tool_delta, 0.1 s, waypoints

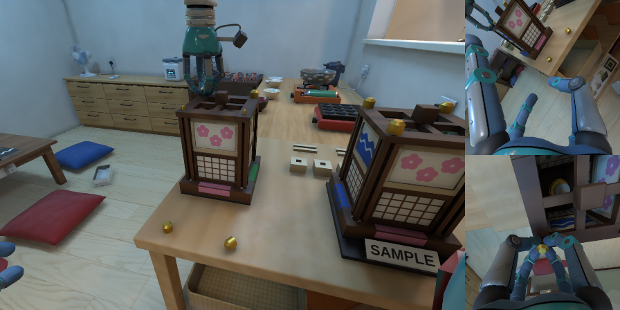R -65 111 496, -1 100 1, -94 -1 -35, 9, tips 0 -11 121, 11 0 121, 0 12 122, -12 0 122. L -242 208 133, 58 37 73, 78 0 -62, 28, tips 0 21 123, 95 0 110, 0 -21 123, -92 0 112. Base. Head -41 30. Camera 313, 0 50 87, 100 0 0

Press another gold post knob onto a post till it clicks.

R501498520500502500491t500532472i459500454m500457453r541500453 L500499501500500500499i502500498m500500500r497500497 E503500
